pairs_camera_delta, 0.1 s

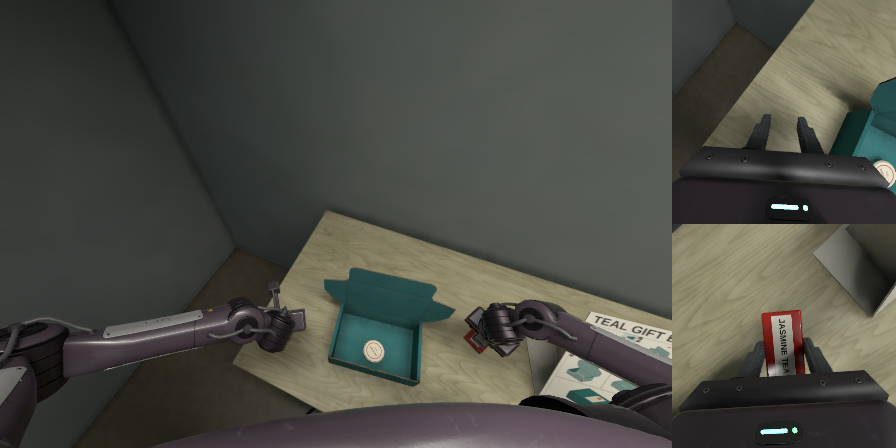R 411 309 723, 28 45 85, 57 63 -53, 54. L -138 265 740, -6 21 98, 99 -11 9, 38. Base. Camera 861, 0 -64 -77

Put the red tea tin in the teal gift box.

R: position x=-42 y=+15 z=-21 rotation rx=+0.0 ry=-4.0 rz=-4.6 grip=-2 | L: position x=+0 y=+0 z=+0 | base forward=+0 left=+0 turn_left=+0.0
